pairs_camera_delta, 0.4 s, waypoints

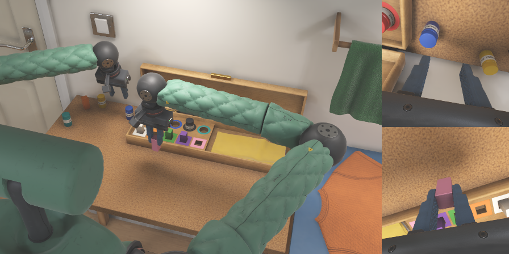R -114 41 1396, 0 75 67, -92 -27 30, 21. L -265 -122 1590, 8 55 83, -96 -19 22, 44. Base. Camera 1882, 0 -74 -67

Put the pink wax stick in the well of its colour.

R: position x=+113 y=-42 z=+50 rotation rx=+0.0 ry=-4.4 rz=-3.9 grip=-4 | L: position x=-77 y=-25 z=+53 rotation rx=+0.0 ry=-0.1 rz=+0.0 | base forward=+0 left=+0 turn_left=+0.0
